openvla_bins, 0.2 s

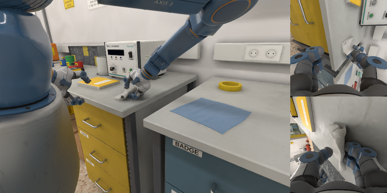R -65 -31 717, -58 52 63, 59 80 -11, 22, tips 0 -24 116, 15 20 118, -16 20 118. L -254 -27 623, 55 30 78, 34 -93 12, 60, tips 0 43 116, 16 -40 117, -15 -40 118. Camera 1135, -4 -94 -35

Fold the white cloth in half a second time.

128 128 128 128 128 128 69 128 128 128 128 128 127 128 128 128 128 128 128 128 128 128 134 128 128 128 128 128 128 128 128 128
